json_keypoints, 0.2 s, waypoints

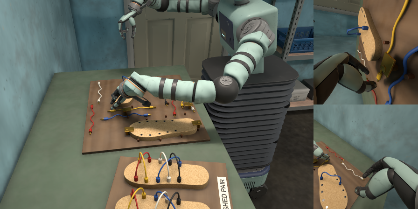R 583 6 227, -8 39 -92, 98 20 0, 16, tips 12 20 104, 13 59 105, 6 37 63. L 664 276 47, 60 -3 -80, -4 100 -7, 12, tips 13 -22 105, 12 -57 106, 5 -36 62. Base. Camera 593 1162 632, -10 -82 -56, -99 12 0
{"right": {"points": [591.9, -40.2, 337.6, 565.2, 2.7, 227.4, 600.1, 9.8, 227.4], "thumb": [12.4, 19.7, 104.2], "index": [12.9, 58.9, 105.1], "middle": [5.6, 37.0, 62.9]}, "left": {"points": [591.9, 279.8, 143.2, 663.4, 292.6, 46.3, 664.8, 260.3, 48.5], "thumb": [12.7, -21.5, 104.7], "index": [12.5, -56.6, 105.7], "middle": [5.5, -36.5, 62.5]}, "base": [0.0, 0.0, 0.000]}

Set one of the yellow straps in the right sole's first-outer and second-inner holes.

{"right": {"points": [592.0, -40.5, 337.5, 565.3, 2.4, 227.2, 600.1, 9.5, 227.3], "thumb": [12.6, 19.6, 104.1], "index": [12.8, 59.0, 105.1], "middle": [5.6, 37.0, 63.0]}, "left": {"points": [591.6, 280.2, 142.4, 663.5, 292.6, 45.8, 664.7, 260.4, 47.9], "thumb": [12.1, -20.9, 104.8], "index": [13.1, -56.9, 105.5], "middle": [5.4, -36.5, 62.6]}, "base": [0.0, 0.1, 0.000]}
